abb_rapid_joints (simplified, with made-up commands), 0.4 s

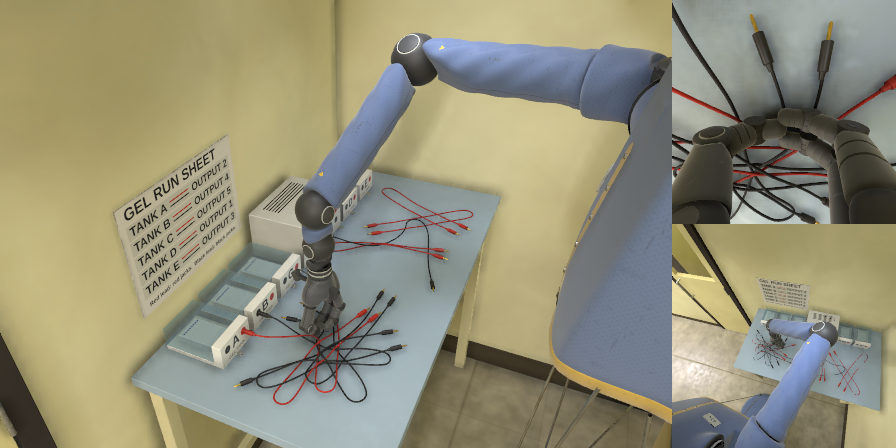R joints 89 15 -127 94 -53 -4 -93, 708 -21 5, 0 0 -100, -15 -99 0, 0, tips 0 -8 158, 15 2 159, -15 4 160. Torso joints 905. Base. Camera 136 843 1016, 43 -71 -55, -86 -51 -2
MoveAbsJ [88.7,14.7,-127.0,94.0,-52.7,-4.1,-93.1], v10, fine, tool0;
g_MoveTo 0.0;
Set_thumb [0.0,-8.3,158.5];
Set_index [15.2,2.1,159.0];
Set_middle [-15.2,3.5,159.5];
Set_torso [904.5];
Set_base [0.0,0.0,0.0];

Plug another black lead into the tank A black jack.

MoveAbsJ [88.7,15.0,-127.0,94.5,-52.8,-4.1,-93.1], v20, fine, tool0;
Set_thumb [0.0,-3.4,155.7];
Set_index [15.2,-1.2,157.2];
Set_middle [-15.2,-0.4,157.4];
